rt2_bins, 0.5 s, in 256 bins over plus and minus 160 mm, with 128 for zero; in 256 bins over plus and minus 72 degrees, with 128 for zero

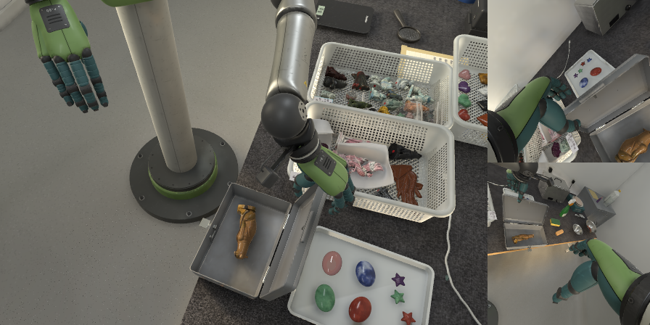R 486 -140 427, 0 0 -100, 100 10 0, 96, tips 15 -12 123, 21 106 124, 4 106 125, -13 107 122, -28 104 102. L 756 202 234, -8 -1 -100, -72 -70 6, 59, tips 15 -10 124, 21 -84 125, 4 -84 125, -12 -84 122, -27 -86 109. Camera 1034 -49 896, -52 18 -84, 34 94 0

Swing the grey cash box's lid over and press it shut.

0 128 128 128 128 128 128 0 128 128 128 128 128 128 128 128 128 128 128 128 128 128 128 122 123 97 131 125 128 97 128 128 128 128 128 128 128 128 128 128 128 128 128 128 128
